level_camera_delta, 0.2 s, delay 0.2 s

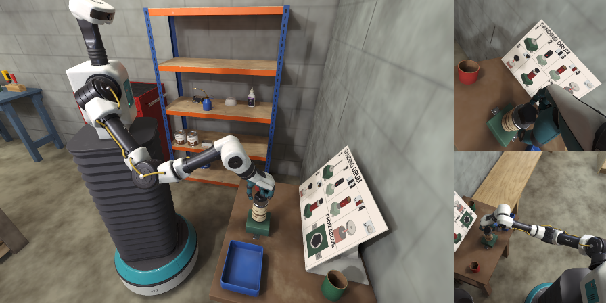R 118 551 559, -1 100 0, 99 1 12, 36, tips 16 12 124, 15 82 125, 7 44 74, -10 40 66, -22 39 59. Base. Camera 717, 0 54 84, 100 1 0

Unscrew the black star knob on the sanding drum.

R501501502499607500499t500500500i500500500m500500500r500500500l500500500 B500500500
